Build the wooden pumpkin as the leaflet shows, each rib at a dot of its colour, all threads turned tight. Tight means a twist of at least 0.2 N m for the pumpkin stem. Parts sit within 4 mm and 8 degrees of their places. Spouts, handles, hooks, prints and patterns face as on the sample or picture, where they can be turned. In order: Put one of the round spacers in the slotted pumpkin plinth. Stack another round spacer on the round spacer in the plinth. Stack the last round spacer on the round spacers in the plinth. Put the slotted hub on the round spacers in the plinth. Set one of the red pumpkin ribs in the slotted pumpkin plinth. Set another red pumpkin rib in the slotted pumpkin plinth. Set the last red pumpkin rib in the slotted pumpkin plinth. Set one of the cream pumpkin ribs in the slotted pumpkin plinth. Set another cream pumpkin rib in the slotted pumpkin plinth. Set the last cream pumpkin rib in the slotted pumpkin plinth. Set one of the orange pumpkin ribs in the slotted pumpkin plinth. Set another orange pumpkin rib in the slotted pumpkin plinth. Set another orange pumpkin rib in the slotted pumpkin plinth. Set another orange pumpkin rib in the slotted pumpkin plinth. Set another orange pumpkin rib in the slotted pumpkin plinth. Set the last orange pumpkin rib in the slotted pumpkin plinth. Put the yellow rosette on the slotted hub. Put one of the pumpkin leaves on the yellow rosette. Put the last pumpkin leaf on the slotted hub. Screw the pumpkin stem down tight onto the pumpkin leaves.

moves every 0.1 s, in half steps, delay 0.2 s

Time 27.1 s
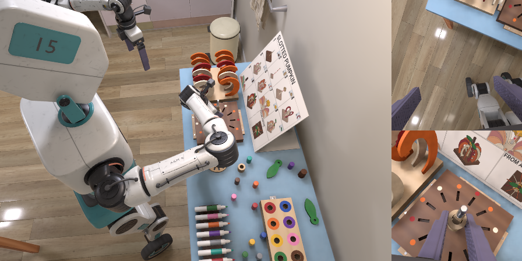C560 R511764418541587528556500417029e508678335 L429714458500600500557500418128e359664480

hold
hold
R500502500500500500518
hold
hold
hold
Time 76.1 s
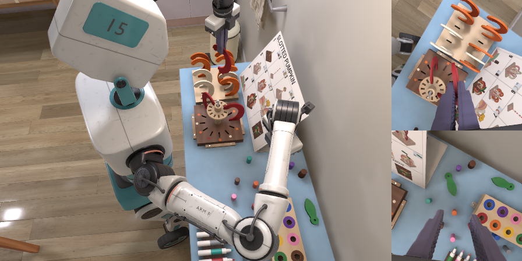C560 R556713346512599506541500409046e523660272 L514698447500600501574499567005e451651484

L481502422499558502500
L482506421500560500500e526492475
L482512421500560500500
L481516422499560502500
L481528422497558500500
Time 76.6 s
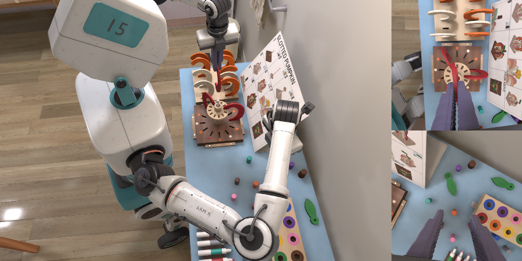C560 R556713346512599506541500409046e523660272 L508699425500600501599500516005e457650479

L482542424497556500500
L485562433500552500500
L487582446500542500500
L493596468499524502500
L497602487497508500500e515544504
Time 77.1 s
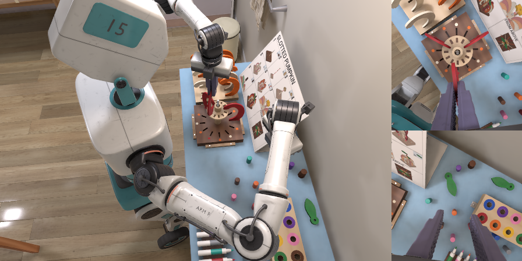C560 R556712346512599506541500409046e523660272 L503711405500600501593500463005e467654471

L498604499498502499500
L499598502
L500578500
L502552501
L500526500
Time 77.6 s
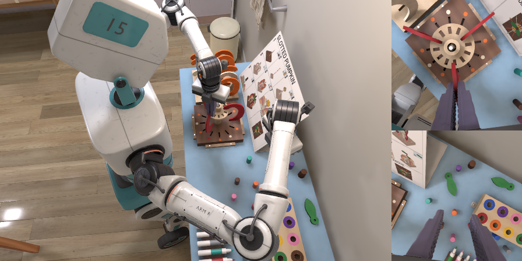C560 R555713346512599506541500409046e523660272 L502739402500600500590500456005e472667471

hold
hold
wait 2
L502506504
L503514505
L502514504
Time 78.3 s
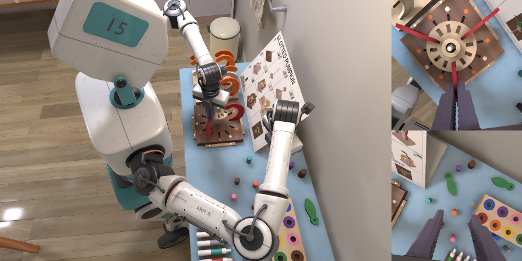C560 R556713346512599506541500409046e523660272 L502744402500600500590500456005e473671471

L500512503
L500512500
L500512500
L500516500
L500518500
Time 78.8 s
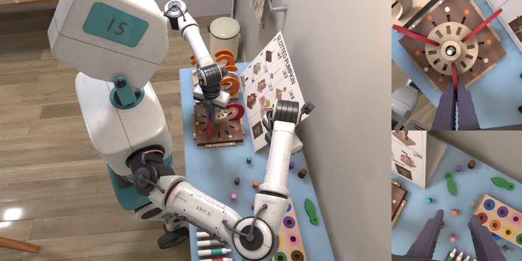C560 R556713346512599506541500409046e523660272 L503748403500600500590500456005e473673472

hold
L500502500
hold
hold
L500502500500500500514
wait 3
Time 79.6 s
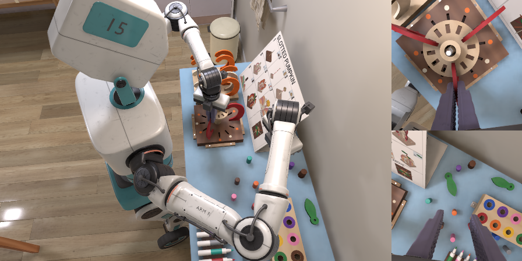C560 R555712346512599506541500409046e523660272 L503750403500600500590500456005e473674472

hold
hold
hold
hold
hold
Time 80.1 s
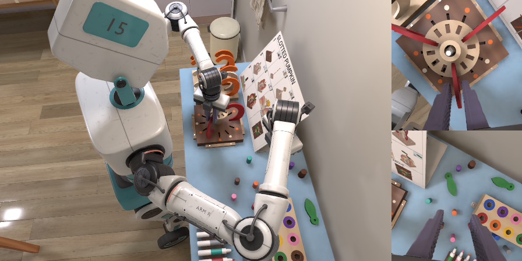C560 R556713346512599506541500409046e523660272 L503751403500600500590500456019e473674472

L500478500
L500452500
L500424500
L498412509500504500500
L492438545500526500500
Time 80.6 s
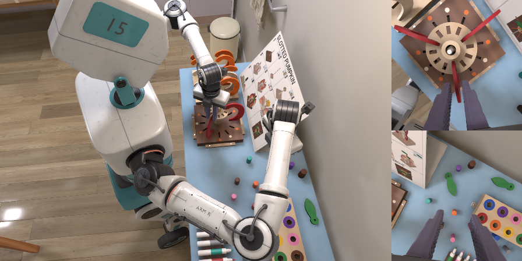C560 R556713346512599506541500409046e523660272 L503744403500600500590500456019e473672472

L486474584502548501500
L482502601500558503500
L483514603500562500500e427522564
L483520603500562500500e422518558
L482522601502560501500
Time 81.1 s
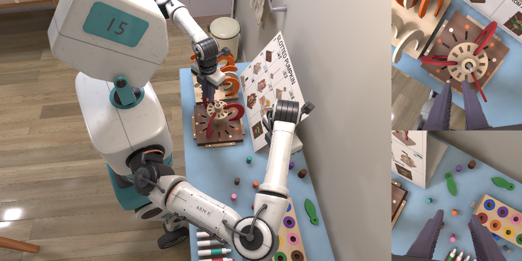C560 R556713346512599506541500409046e523660272 L500733421500600499568500427019e461668483

L483522600503560500500
L482520594503556500500
L486516574502544501500
L492512551502532501500
L497506526
